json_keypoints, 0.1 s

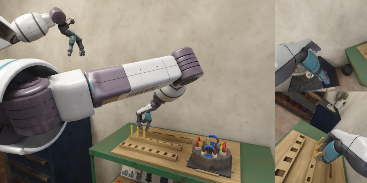R 758 -289 115, -1 0 -100, 31 95 0, 6, tips 21 39 153, 24 76 155, 9 54 93. L 772 179 592, 0 0 -100, -100 0 0, 119, tips 21 14 152, 30 -130 154, 6 -130 154. Base. Camera -310 -596 582, 93 30 -20, 30 -95 -3
{"right": {"points": [758.4, -289.0, 234.7, 753.8, -301.3, 114.7, 761.6, -276.9, 114.7], "thumb": [21.2, 39.0, 153.0], "index": [23.6, 76.0, 155.1], "middle": [8.9, 54.0, 92.9]}, "left": {"points": [771.7, 179.3, 712.0, 702.4, 179.3, 591.9, 841.4, 179.4, 592.1], "thumb": [21.5, 13.6, 151.9], "index": [29.9, -129.6, 153.6], "middle": [5.8, -130.1, 154.5]}, "base": [0.0, 0.0, 0.000]}

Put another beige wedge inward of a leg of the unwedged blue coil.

{"right": {"points": [757.8, -288.7, 233.1, 754.1, -298.4, 113.2, 760.3, -279.2, 113.1], "thumb": [21.2, 42.1, 153.0], "index": [24.4, 71.3, 155.1], "middle": [8.8, 54.0, 93.0]}, "left": {"points": [771.3, 179.7, 712.1, 701.9, 179.6, 592.0, 840.9, 179.7, 592.2]}}
